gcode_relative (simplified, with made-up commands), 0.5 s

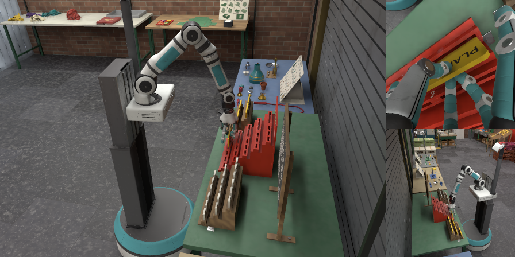R 508 92 96, 6 0 -100, 100 -8 6, 5, tips 0 -10 146, 90 -29 145, 6 9 146, -6 9 146, -90 -29 145. Base. Camera 569 -1501 1144, -15 83 -54, 99 15 -5

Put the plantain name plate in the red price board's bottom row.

G91 G1 X-0.1 Y0.5 Z-9.6 A0.6 B0.8 C0.0 S0.0
